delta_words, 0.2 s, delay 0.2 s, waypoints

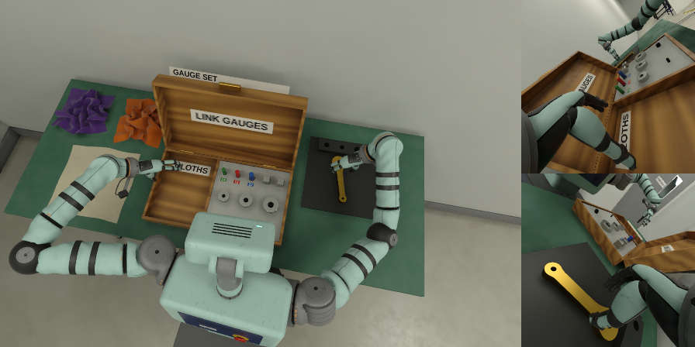R 300 1038 412, 0 100 0, -100 0 -2, 48, tips 13 9 104, 18 70 105, 4 70 105. L -326 980 379, 24 97 9, -90 26 -36, 81, tips 13 10 103, 18 -89 104, 3 -90 105. Base. Camera 1107, 0 93 36, 100 0 0

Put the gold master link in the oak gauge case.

R down 8 tipaway 0 open 1t500499500i500501500m500500501 L right 0i500500500 B500499500
